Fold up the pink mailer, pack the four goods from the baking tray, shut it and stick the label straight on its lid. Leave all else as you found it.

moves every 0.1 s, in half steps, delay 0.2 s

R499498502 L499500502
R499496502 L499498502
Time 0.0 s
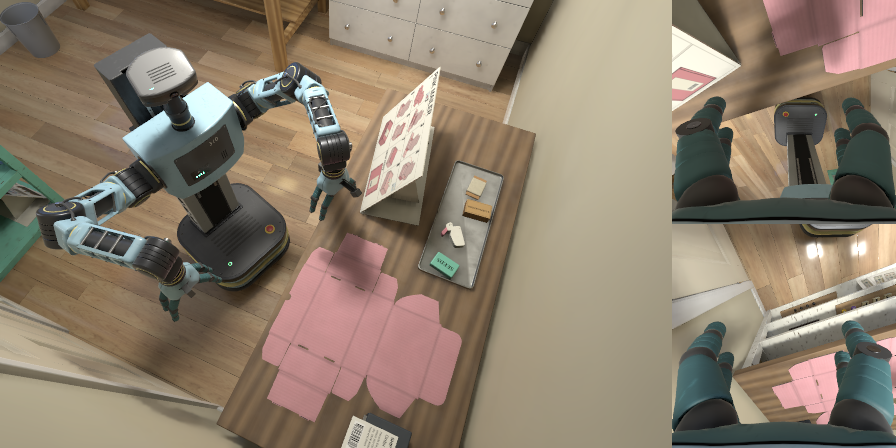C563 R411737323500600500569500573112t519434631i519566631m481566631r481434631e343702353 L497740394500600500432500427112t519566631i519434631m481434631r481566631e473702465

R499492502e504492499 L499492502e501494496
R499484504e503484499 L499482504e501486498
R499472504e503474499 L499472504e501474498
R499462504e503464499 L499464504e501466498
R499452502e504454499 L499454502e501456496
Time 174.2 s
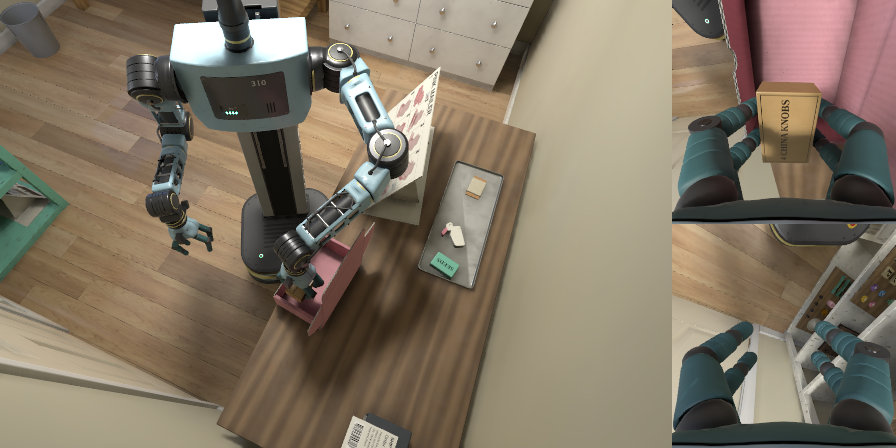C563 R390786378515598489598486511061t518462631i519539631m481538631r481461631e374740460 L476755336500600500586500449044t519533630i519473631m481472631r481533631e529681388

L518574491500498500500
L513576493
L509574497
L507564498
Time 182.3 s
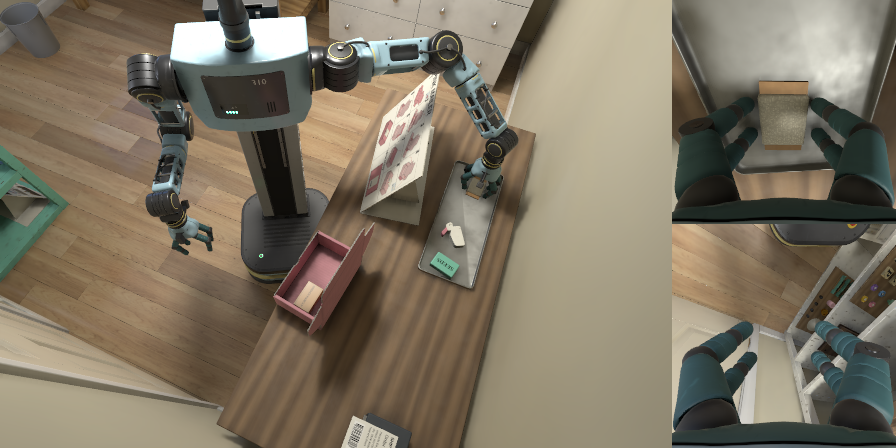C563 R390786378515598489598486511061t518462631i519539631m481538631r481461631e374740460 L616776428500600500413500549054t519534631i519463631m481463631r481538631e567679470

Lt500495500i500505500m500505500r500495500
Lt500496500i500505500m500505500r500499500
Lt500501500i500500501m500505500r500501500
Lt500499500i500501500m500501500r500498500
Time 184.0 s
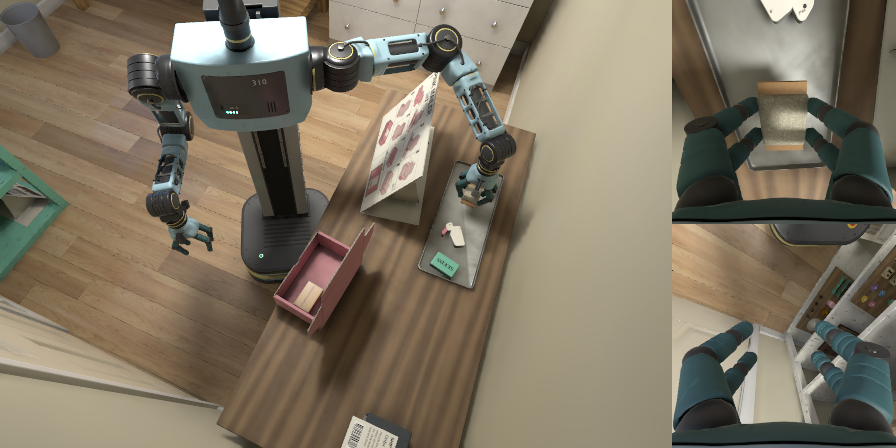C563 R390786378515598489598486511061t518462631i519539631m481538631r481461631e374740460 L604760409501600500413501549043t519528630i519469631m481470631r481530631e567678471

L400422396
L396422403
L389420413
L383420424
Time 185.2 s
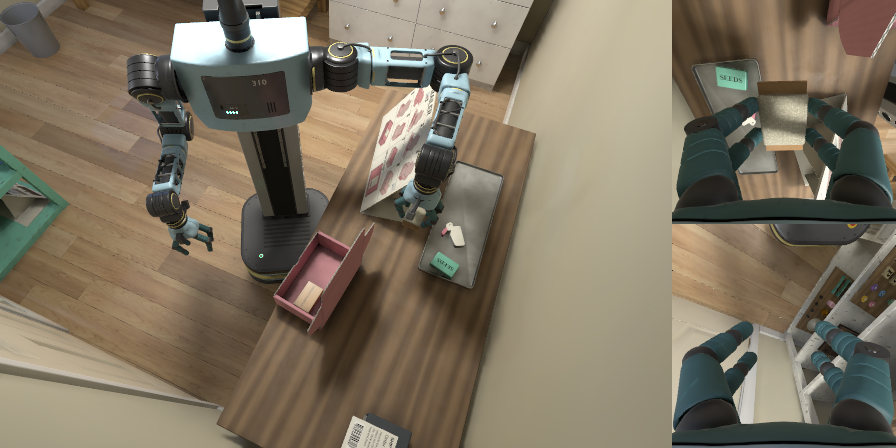C563 R391786378515598489598486511061t518462631i519539631m481538631r481461631e374740460 L548725374501600499413501549043t519528630i519469631m481470631r481530631e570674447

L341474514
L341484505
L341496486
L345508467e441474365
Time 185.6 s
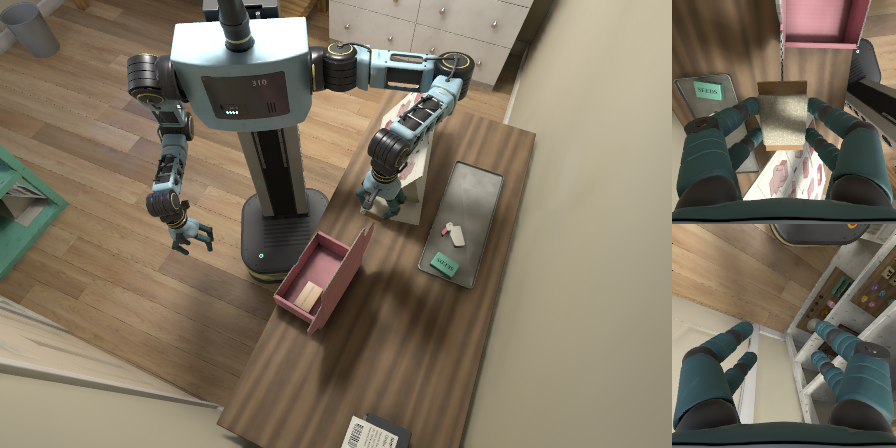C563 R391786378515598489598486511061t518462631i519539631m481538631r481461631e374740460 L523718376501600499413501549043t519528630i519469631m481470631r481530631e568671437

L355522441e424482359
L367534421e412488366
L385548404e406504379
L401564394e407518396
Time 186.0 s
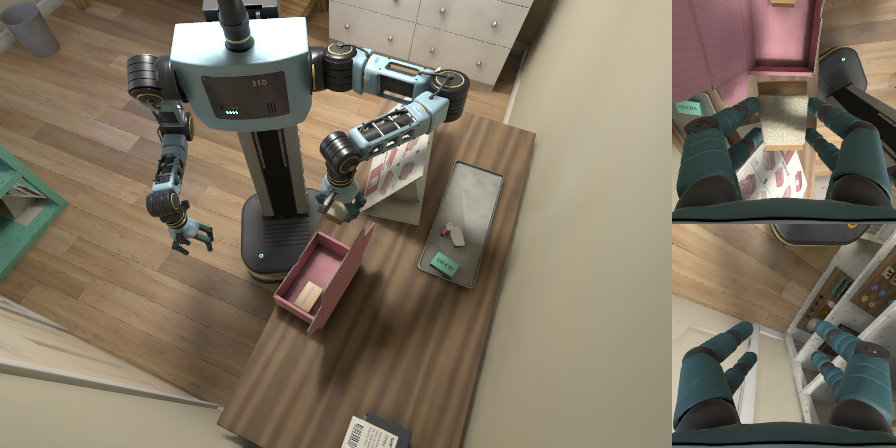C563 R390786378515598489598486511061t518462631i519539631m481538631r481461631e374740460 L499718372501600500413501549043t519528630i519469631m481470631r481530631e560667417

L420578387e406528410
L437592386497502501500e412536427
L456608392
L472618401
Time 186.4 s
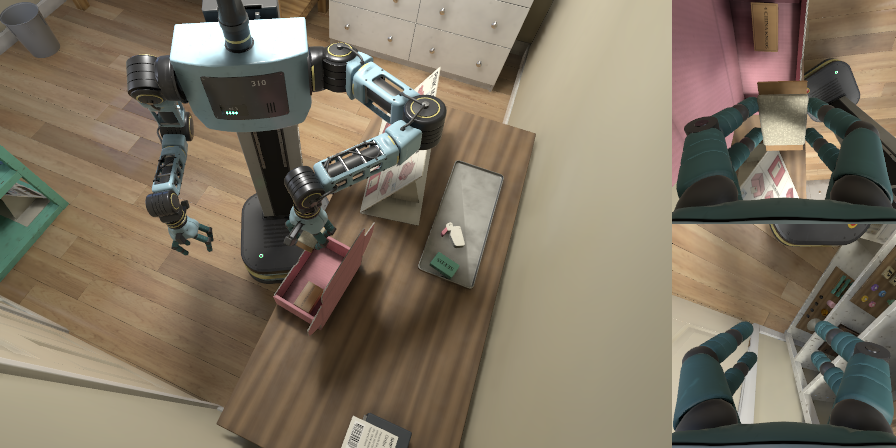C563 R390786378515598489598486511061t518462631i519539631m481538631r481461631e374740460 L482727356501600501413500549043t519528630i519469631m481470631r481530631e545669398

L489618419
L501608437
L507576463
L506544481
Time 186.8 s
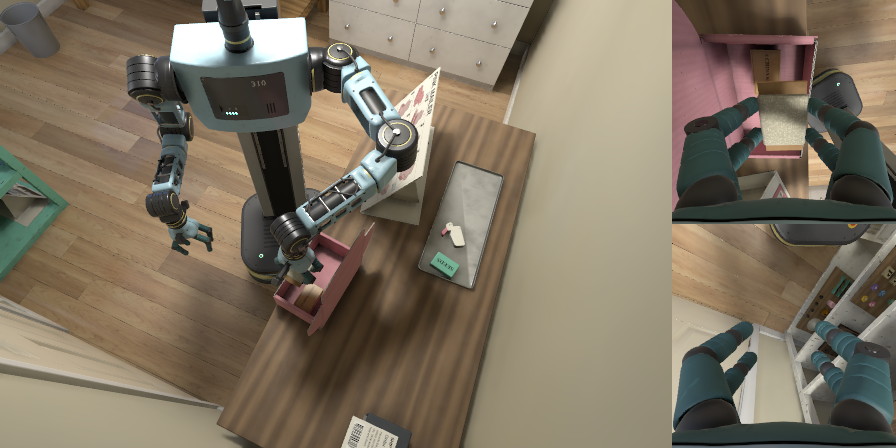C563 R390786378515598489598486511061t518462631i519539631m481538631r481461631e374740460 L475745340501600502413500550043t519528630i519469631m481470631r481530631e532677389

hold
hold
hold
hold
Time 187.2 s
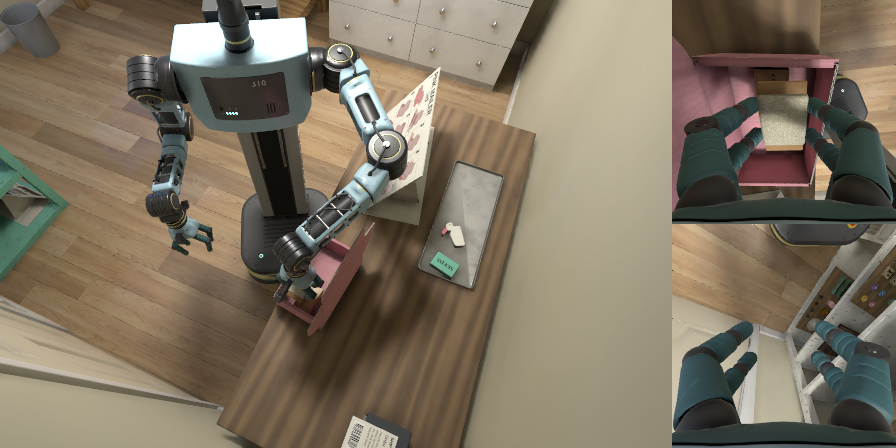C563 R390786378515598489598486511061t518462631i519539631m481538631r481461631e374740460 L476754335500600501413500550043t519528630i519469631m481470631r481530631e528682388

hold
hold
L503500503
hold
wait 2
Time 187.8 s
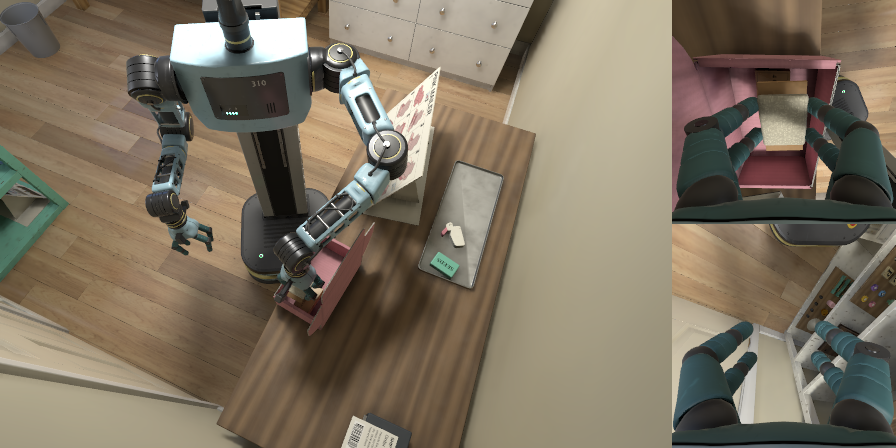C563 R390786378515598489598486511061t518462631i519539631m481538631r481461631e374740460 L476755334500600500413500550043t519528630i519469631m481470631r481530631e528682388

L511518497
L521538494500502500500
L523560493
L518566495e491528501
L511562499e488522498
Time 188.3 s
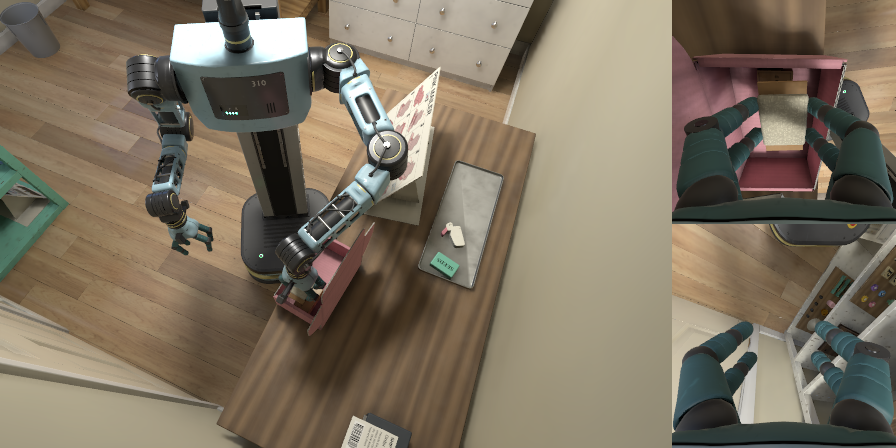C563 R390786378515598489598486511061t518462631i519539631m481538631r481461631e374740460 L477756334500600500414500550043t519528630i519469631m481470631r481530631e528683388

L504548499t500488497i500519495m500517495r500485496e488516498
L501530503t500496499i500506499m500506499r500495499e492516500
Lt500501500i500499500m500499500r500501500e497506501
Lt500503500i500497500m500497500r500503500
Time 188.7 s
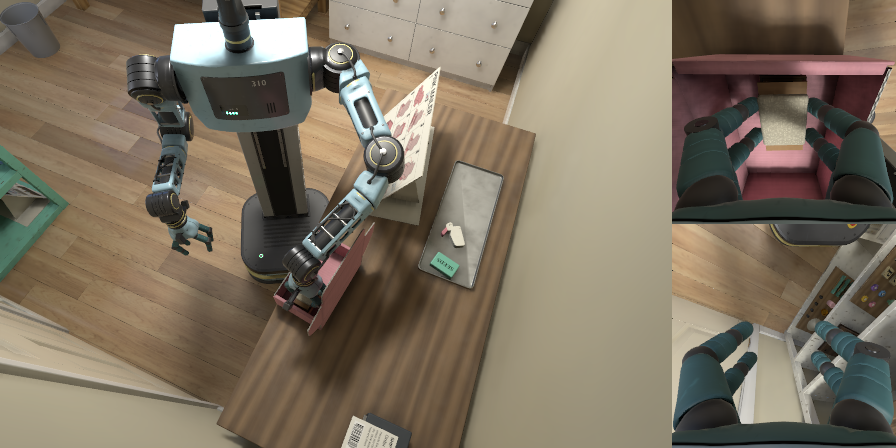C563 R390786378515598489598486511061t518462631i519539631m481538631r481461631e374740460 L480767333500600500414500551043t519528630i519469631m481470631r481530631e527687388

Lt500505500i500495500m500495500r500505500
Lt500506500i500495500m500495500r500506500
Li500497500r500504500
Li500499500
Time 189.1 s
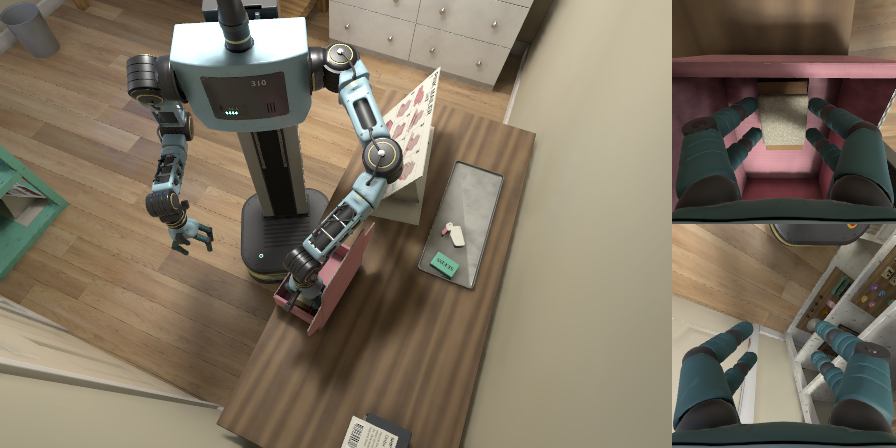C563 R390786378515598489598486511061t518462631i519539631m481538631r481461631e374740460 L480769333500600500414500551049t519532630i519466631m481467631r481533631e527688388

hold
hold
L499478502
L499458502
L500442500
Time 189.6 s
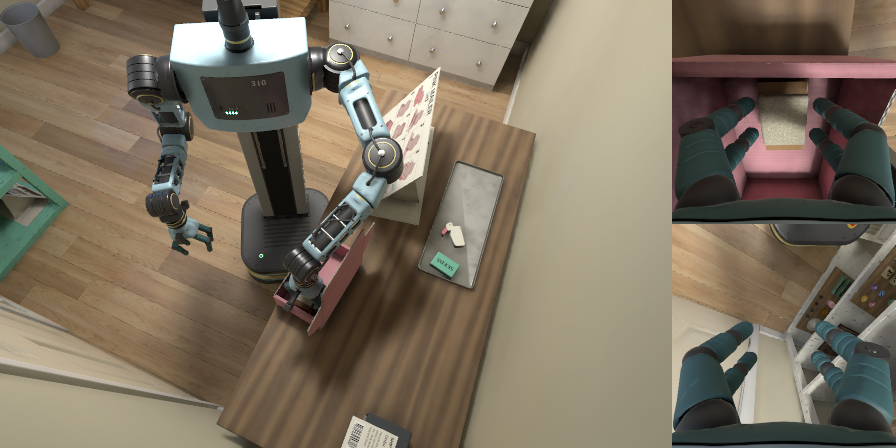C563 R390786378515598489598486511061t518462631i519539631m481538631r481461631e374740460 L480769333500600500414500551057t519536630i519463631m481464631r481537631e527688388

L501434509500502500500t500506500i500495500m500494500r500506500
L500418542t500517500i500484500m500483500r500516500
L499400579500504500500
L499384611t500510500m500489500r500511500e574442538
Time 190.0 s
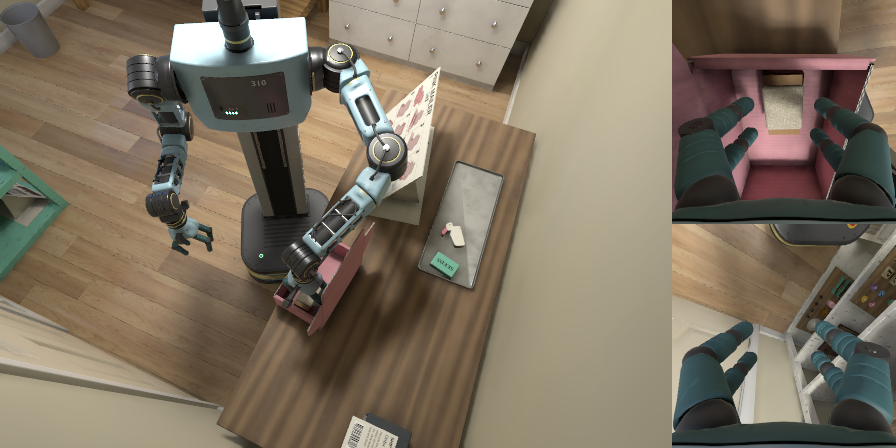C563 R390786378515598489598486511061t518462631i519539631m481538631r481461631e374740460 L480760334500600500414500551062t519540631i519461631m481461631r481539631e529685388

L505380625502504501500i500495500e574440546
L515380628502504501500e573440554
L528382626504504499500
L550386622504504499500
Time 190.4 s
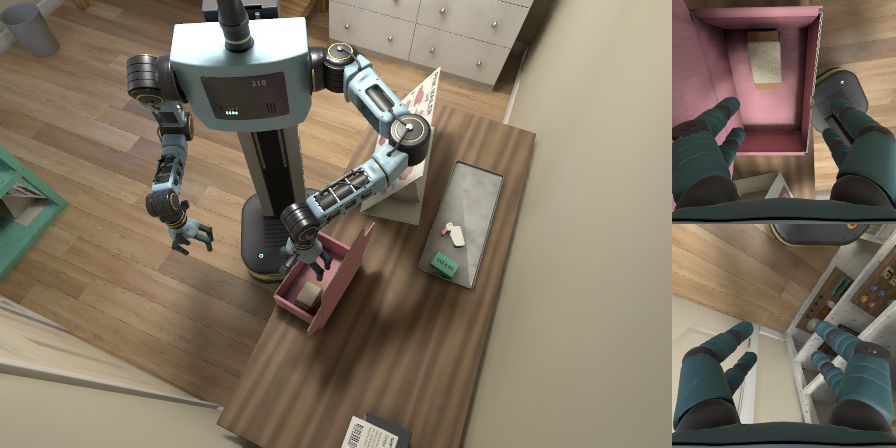C563 R390786378515598489598486511061t518462631i519539631m481538631r481461631e374740460 L480742350500600498415501553089t519553631i519448631m481448631r481552631e540676394

L573394617504504499500
L602412603504504499500
L629432584504504499500
L649462559504504499500
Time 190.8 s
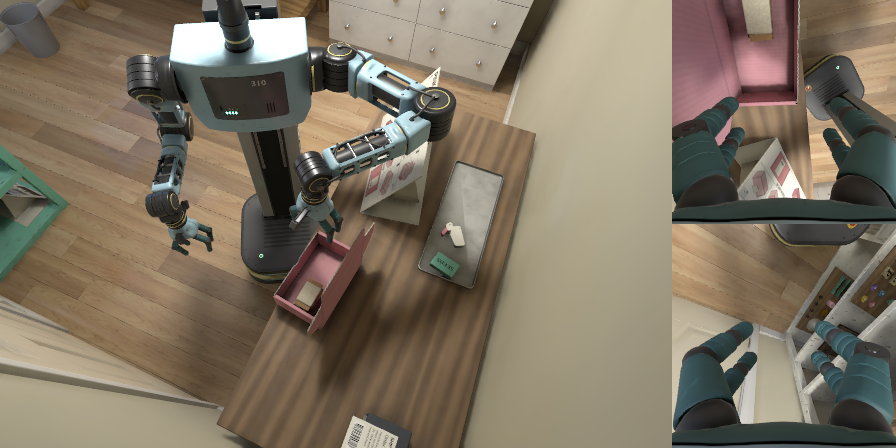C563 R390786378515598489598486511061t518462631i519539631m481538631r481461631e374740460 L488724369499600498416500555090t519553631i519447631m481447631r481553631e553668406

L663488534504504499500
L668514510503504497500
L669534496503504497500
L665550482501504496500
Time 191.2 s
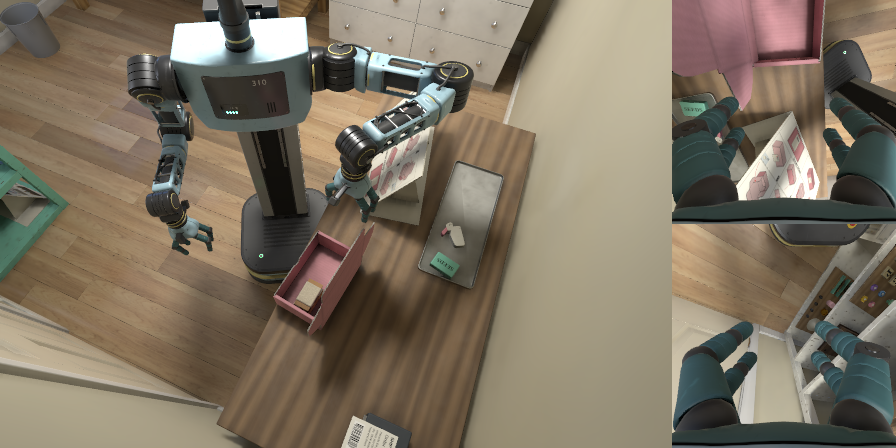C563 R390786378515598489598486511061t518462631i519539631m481538631r481461631e374740460 L512718377499600499418499557090t519553631i519447631m481447631r481553631e566670428

L661562472501504498500
L655574464501504498500
L650584461501504496500
L643592456499506496500
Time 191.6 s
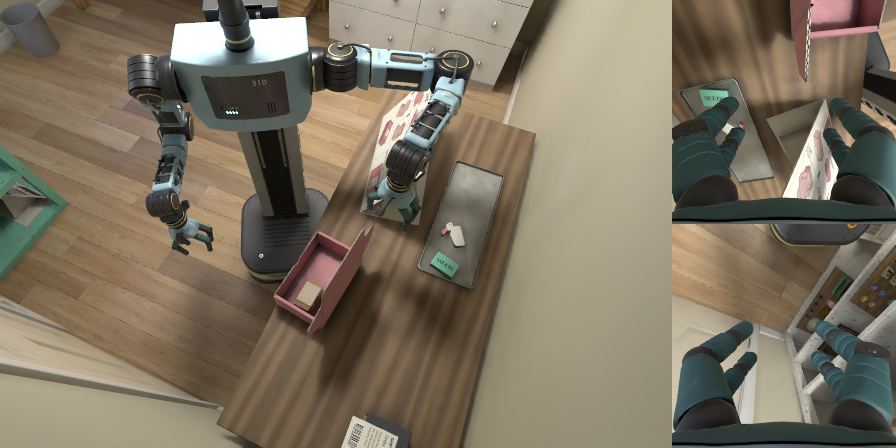C563 R390786378515598489598486511061t518462631i519539631m481538631r481461631e374740460 L538726374498600500419499559090t519553631i519447631m481447631r481553631e569674443

L638600455
L629608454497504497500e495510456
L622614456497504497500e492510443
L608612462497504497500
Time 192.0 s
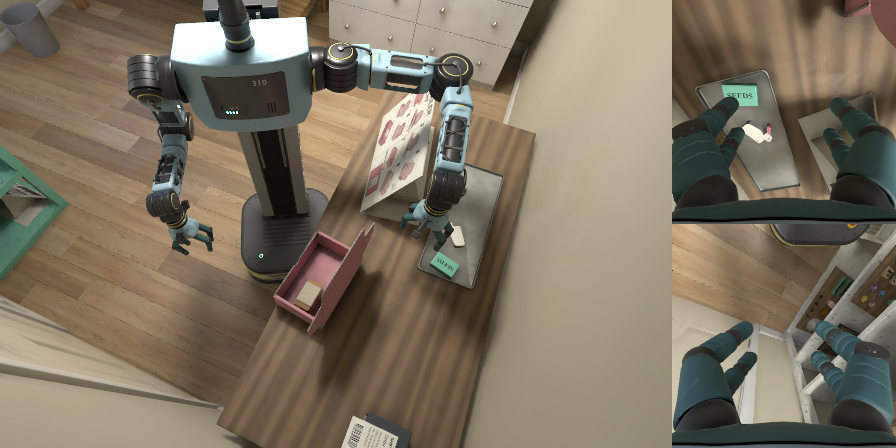C563 R391786378515598489598486511061t518462631i519539631m481538631r481461631e374740460 L561741366498600501421498561090t519553631i519447631m481447631r481553631e569676442

L590598467497504495500
L558568480
L530536490
hold
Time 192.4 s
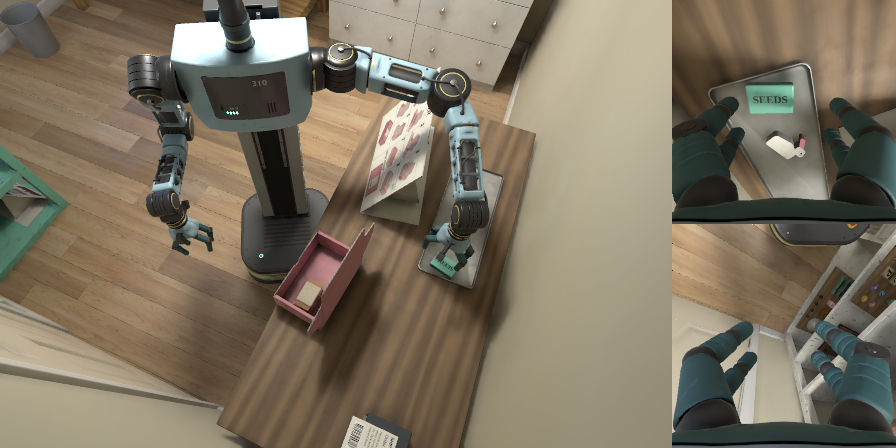C563 R391786378515598489598486511061t518462631i519539631m481538631r481461631e374740460 L577758360498600501422498563090t519553631i519447631m481447631r481553631e567678432

hold
hold
hold
hold
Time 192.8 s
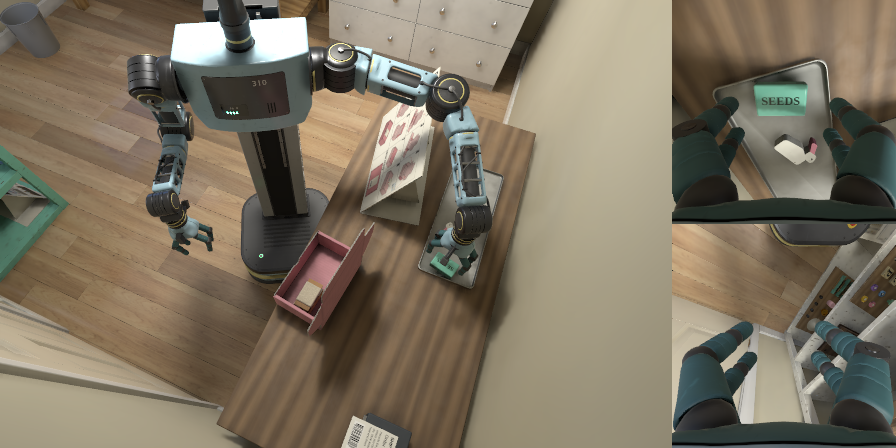C563 R390786378515598489598486511061t518462631i519539631m481538631r481461631e374740460 L580761359500600500422500563090t519553631i519447631m481447631r481553631e566680430

hold
L497498501
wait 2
L500520500t500496501i500504501m500504501r500495501
L503542499500498500500t500492501i500510501m500510501r500490501
L504562499500496500500t500497500i500503500m500503500r500496500
L504568499t500502499i500499499m500498499r500502499
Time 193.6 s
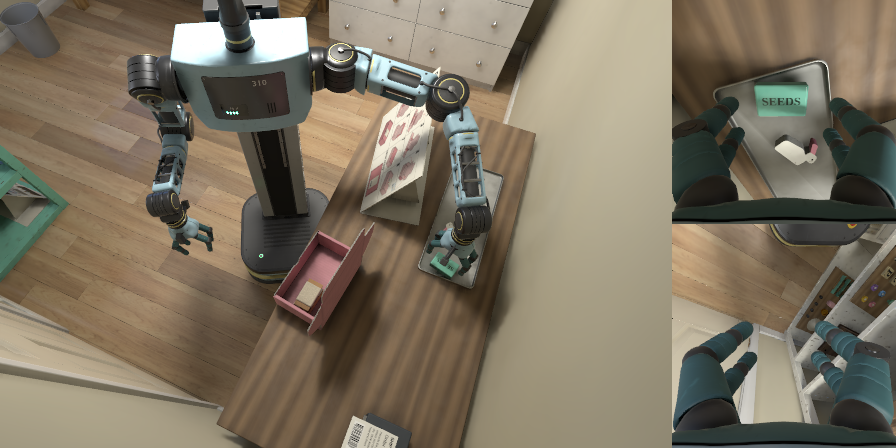C563 R391786378515598489598486511061t518462631i519539631m481538631r481461631e374740460 L580762359500600500422500563088t519552631i519448631m481448631r481552631e566680429

L503560499498496499500i500496499
L500548500t500495500i500504500m500504500r500496500
L499530502i500505500m500505500
Lt500494500m500505500
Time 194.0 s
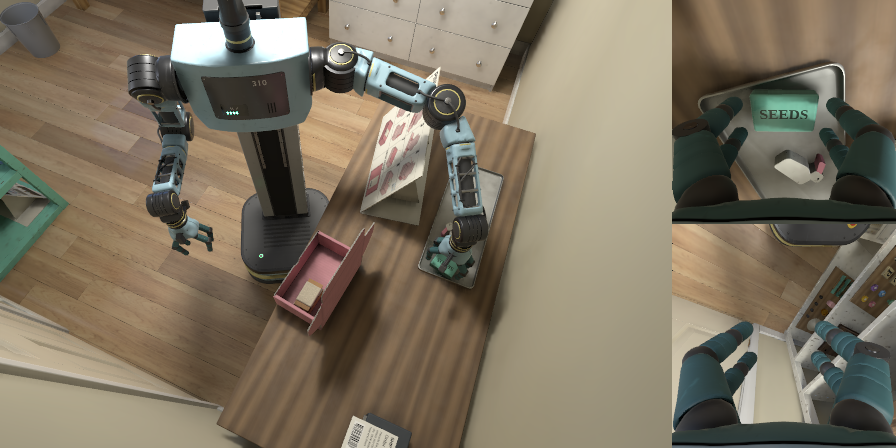C563 R391786378515598489598486511061t518462631i519539631m481538631r481461631e374740460 L581771358500600501421499562082t519550631i519451631m481451631r481549631e564684425

Lt500495500i500504500m500505500r500495500
Lt500494500i500505500m500505500r500495500
Lt500499500i500501500m500501500r500499500
Lt500493500i500511500m500511500r500490500
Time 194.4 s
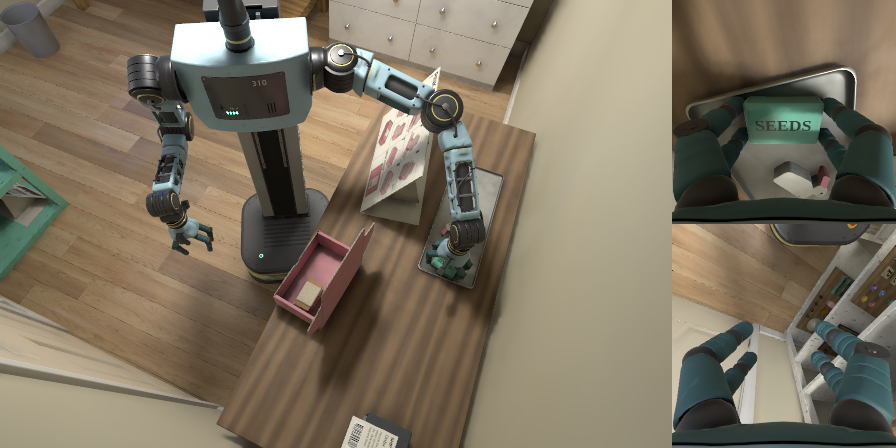C563 R391786378515598489598486511061t518462631i519539631m481538631r481461631e374740460 L581776358500600500421500561072t519543631i519455631m481455631r481544631e564685424

Lt500486499i500522498m500522498r500480498
L499494502t500481498i500528496m500528496r500473496
L497474501
L493448502i500527497
L472414510500498500500
L446390519
L426374523502496501500
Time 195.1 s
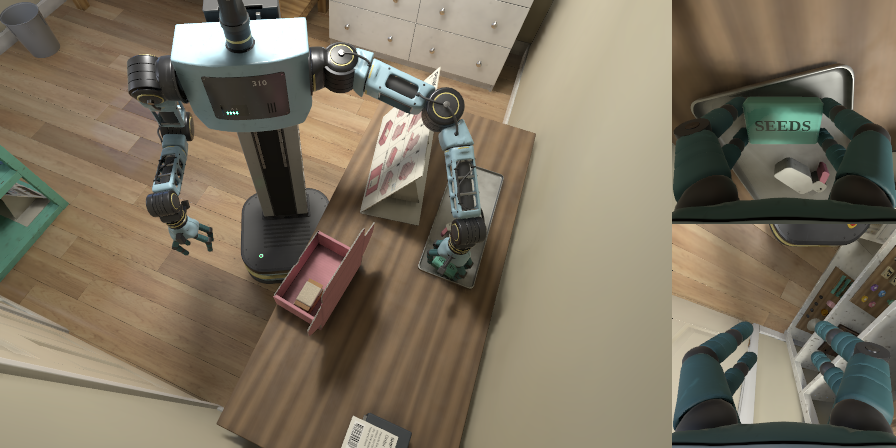C563 R391786378515598489598486511061t518462631i519539631m481538631r481461631e374740460 L581773358500600500421500561069t519542631i519457631m481457631r481542631e564684425

L415368526
L410370529502496501500
L402374532
L396380537502496501500
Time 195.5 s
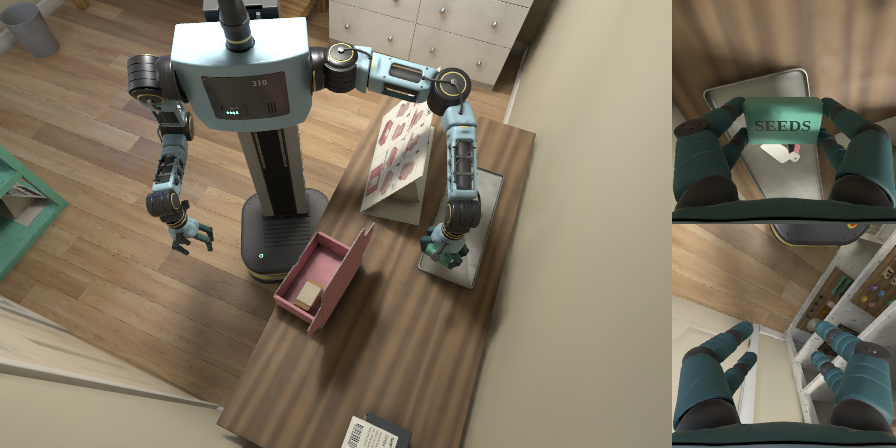C563 R391786378515598489598486511061t518462631i519539631m481538631r481461631e374740460 L571755361500600499420501560069t519542631i519457631m481457631r481542631e568678435

L389388541
L380398542502496501500
L373408544
L367420545501496503500
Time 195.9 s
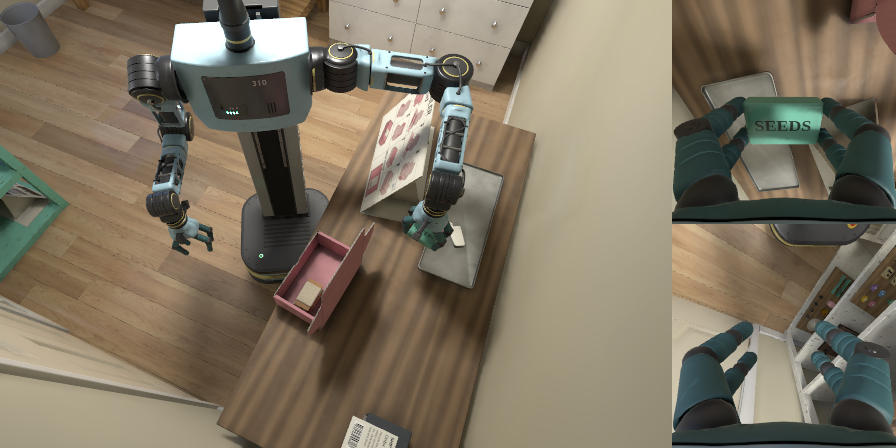C563 R391786378515598489598486511061t518462631i519539631m481538631r481461631e374740460 L556736366501600499419501558069t519542631i519457631m481457631r481542631e569675442

Re502500501 L361432545e495478475
L353448540503496503500
L348460532
L344478519504496501500
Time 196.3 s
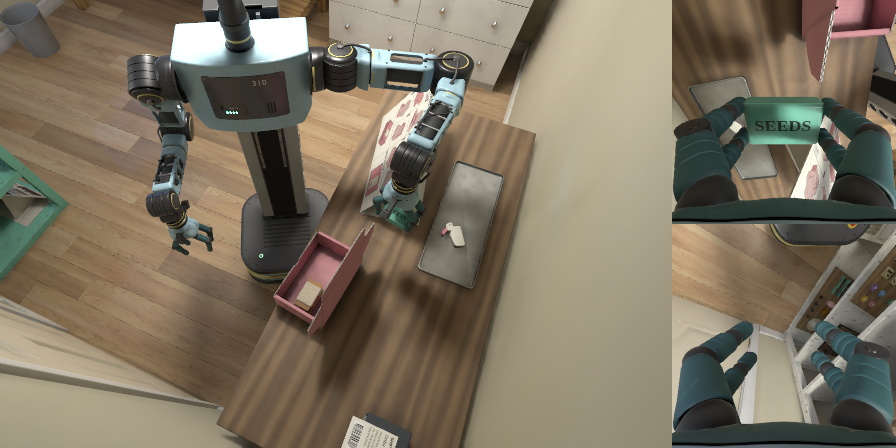C563 R391786378515598489598486511061t518462631i519539631m481538631r481461631e374740460 L535722373500600499417501556069t519542631i519457631m481457631r481542631e569674442

L343494500
L352520471502496501500
L368544447e436492369
L397576426499496502500e435508386
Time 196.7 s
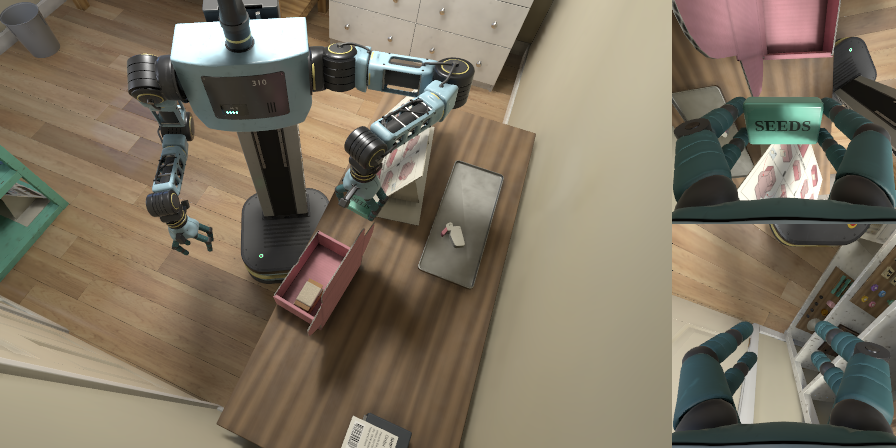C563 R390786378515598489598486511061t518462631i519539631m481538631r481461631e374740460 L511718376501600500416501555069t519542631i519457631m481457631r481542631e566669429

L426600421e440524408
L457624428499496504500e452540433
L480636444e464548453
L497634463497498501500e475548471
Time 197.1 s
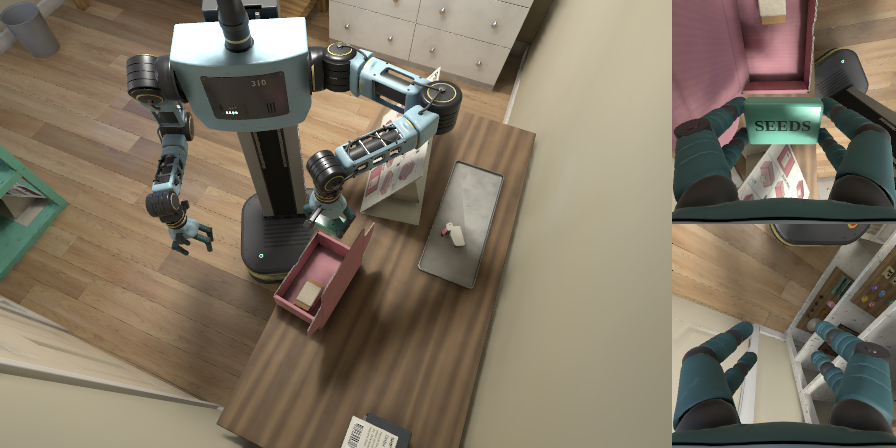C563 R390786378515598489598486511061t518462631i519539631m481538631r481461631e374740460 L493727366501600501415501553069t519542631i519457631m481457631r481542631e556669409

L504620480496498501500
L504584493
hold
hold
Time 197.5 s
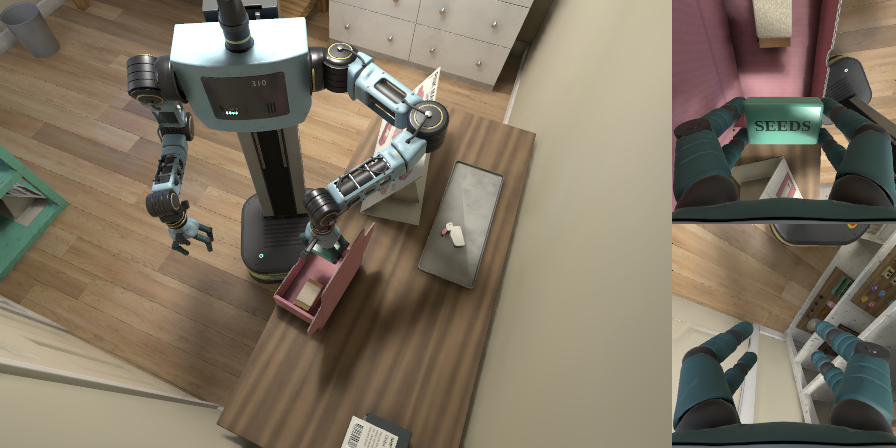C563 R390786378515598489598486511061t518462631i519539631m481538631r481461631e374740460 L491748358501600501414500552069t519542631i519457631m481457631r481542631e550676403

hold
hold
hold
L504522499
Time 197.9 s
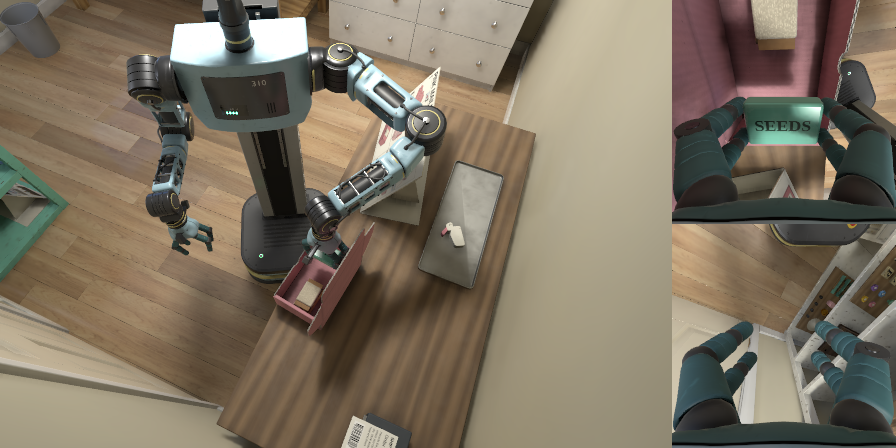C563 R390786378515598489598486511061t518462631i519539631m481538631r481461631e374740460 L492754358500600500414500551069t519542631i519457631m481457631r481542631e550679403

L509546497
L512568495
L513574493
L509576497
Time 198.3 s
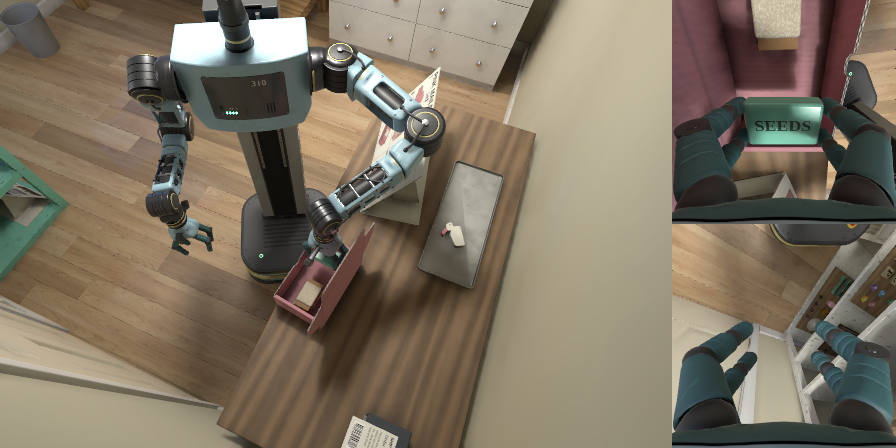C563 R390786378515598489598486511061t518462631i519539631m481538631r481461631e374740460 L492758357500600500414500551069t519542631i519457631m481457631r481542631e550680403

L507574498
L504564501e486524491
L502550501t500487499i500521498m500520498r500480498
L499530502t500496500i500507500m500507500r500493500
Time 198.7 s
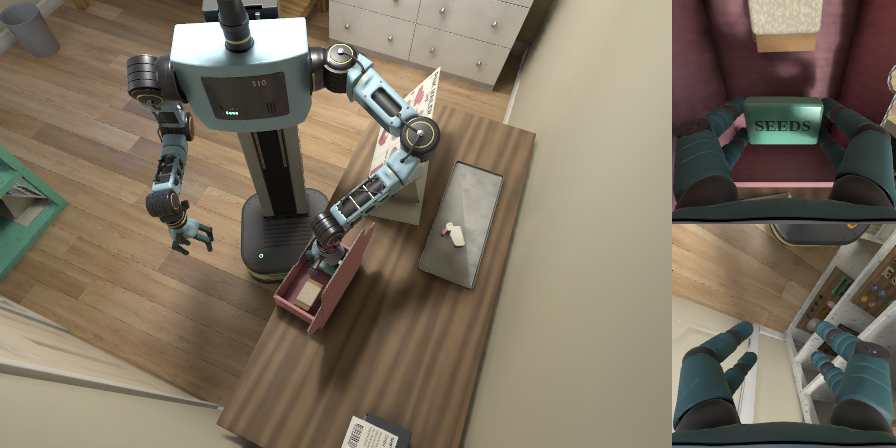C563 R390786378515598489598486511061t518462631i519539631m481538631r481461631e374740460 L494771356500600500414500551069t519542631i519457631m481457631r481542631e548686402

Lt500501500i500499500m500499500r500501500
L499504502t500503500i500497500m500497500r500503500
L499500502500500500500t500505500i500495500m500495500r500505500
Lt500508500i500493500m500493500r500507500
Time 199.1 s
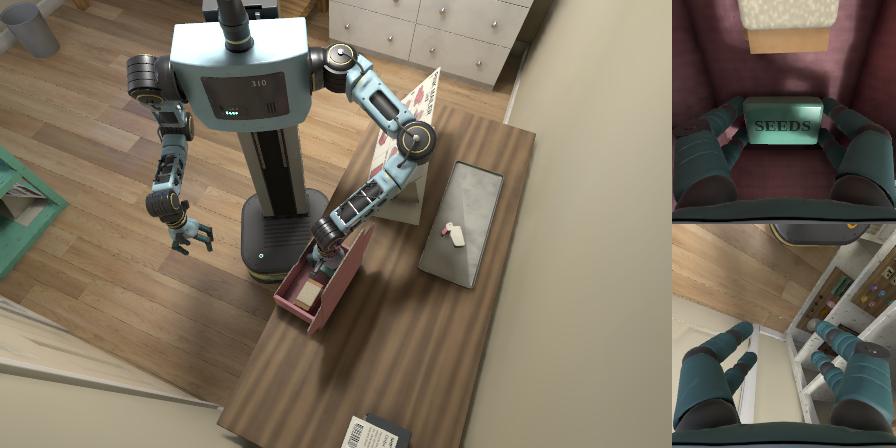C563 R390786378515598489598486511061t518462631i519539631m481538631r481461631e374740460 L494776356500600500414500551072t519543631i519455631m481455631r481544631e547688401

Lt500506500i500496500m500496500
Lt500503500i500499500r500503500
hold
hold
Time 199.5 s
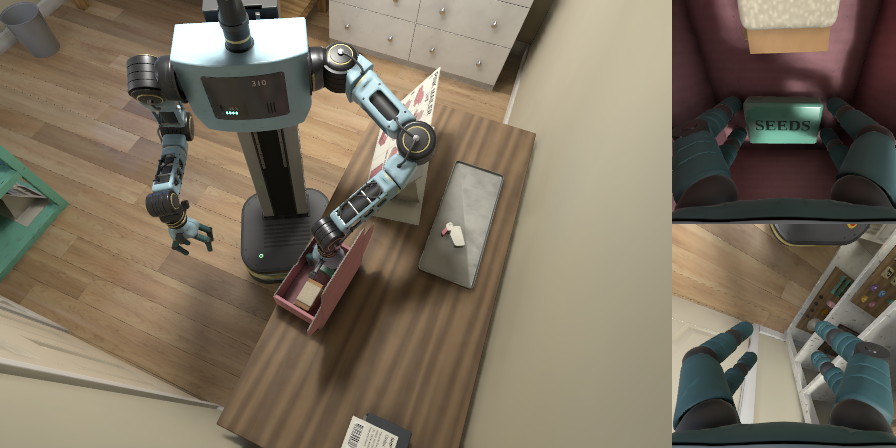C563 R390786378515598489598486511061t518462631i519539631m481538631r481461631e374740460 L494776356500600500414500551085t519551631i519450631m481450631r481550631e547688401

Lt500499500
L499496502
L499478502
L499458502
L499442502
L497430501t500498500i500501500m500501500r500499500
L487400509500494500500t500499500m500502500
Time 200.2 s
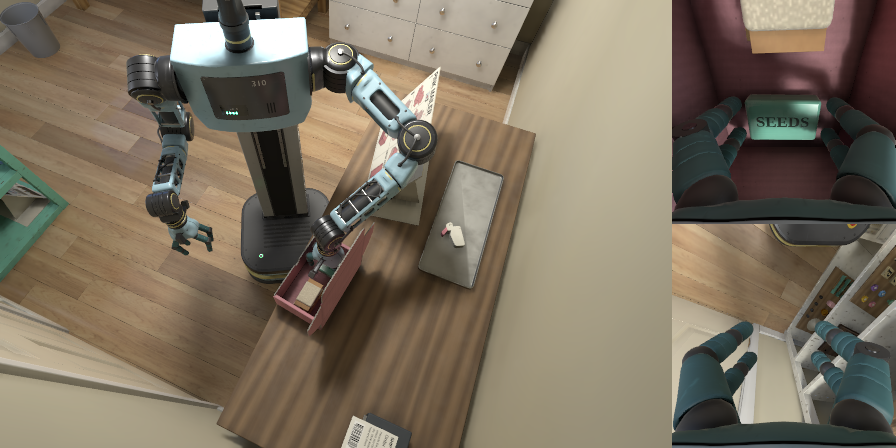C563 R390786378515598489598486511061t518462631i519539631m481538631r481461631e374740460 L494774356500600500414500551084t519550631i519450631m481450631r481550631e548687401

L476364516500488500500e513444506
L471340533502482501500i500501500r500499500e517434512
L476330549502480501500e521430521
L494332567503480499500
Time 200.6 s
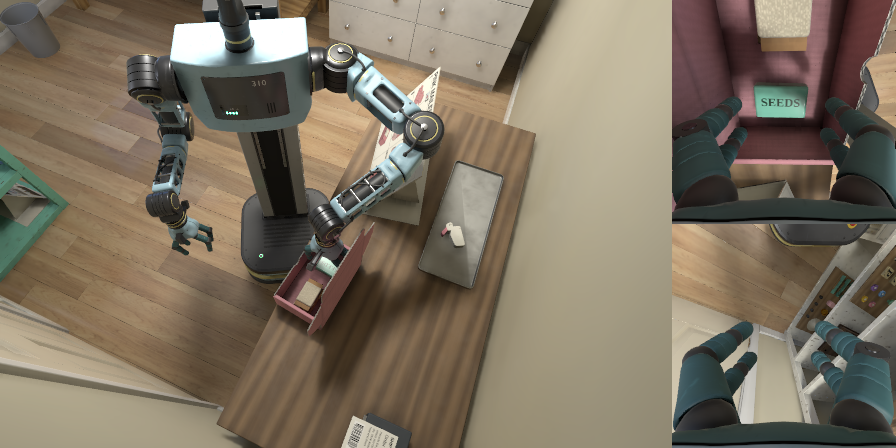C563 R390786378515598489598486511061t518462631i519539631m481538631r481461631e374740460 L493759357500600499413500549082t519549631i519450631m481451631r481549631e550681403

L519340579503480499500
L562362578503480499500
L603388567503480499500
L641428546503480499500
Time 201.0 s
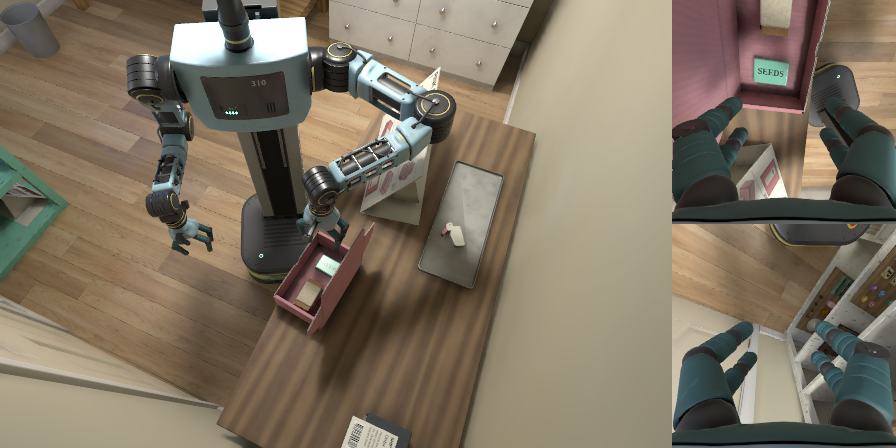C563 R390786378515598489598486511061t518462631i519539631m481538631r481461631e374740460 L491732366500600499408500539082t519549631i519451631m481451631r481549631e555671408

L666466526504480499500
L676504513504480499500
L680530507503480499500
L677550509503480499500
